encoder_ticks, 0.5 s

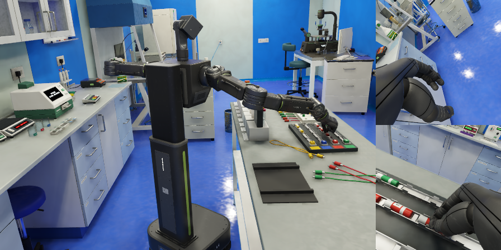R joints 109 118 -120 81 99 -34 16, 309 -695 45, 33 27 -91, 64 -77 0, 0, tips 13 35 104, 15 42 105, 5 37 61, -9 34 53, -18 33 49. L joints 79 126 -87 133 57 -63 66, 280 532 135, 0 1 -100, -67 -74 0, 36, tips 13 -15 105, 20 -64 105, 6 -64 105, -8 -34 55, -18 -33 50. Torso joints 744. Base. Camera -1220 -1184 614, 69 64 -32, 66 -75 -6
3291,3387,688,2969,3170,1657,2226,0,13,35,104,15,42,105,5,37,61,-9,34,53,-18,33,49,2946,3481,1058,3562,2693,1337,2796,36,13,-15,105,20,-64,105,6,-64,105,-8,-34,55,-18,-33,50,744,0,0,2048

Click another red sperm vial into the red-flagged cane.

3313,3377,638,2946,3190,1685,2205,0,14,44,101,16,33,102,5,37,56,-9,34,51,-17,33,46,2946,3478,1061,3565,2692,1331,2800,36,13,-15,105,20,-64,105,6,-64,105,-8,-34,55,-18,-33,50,744,0,0,2048
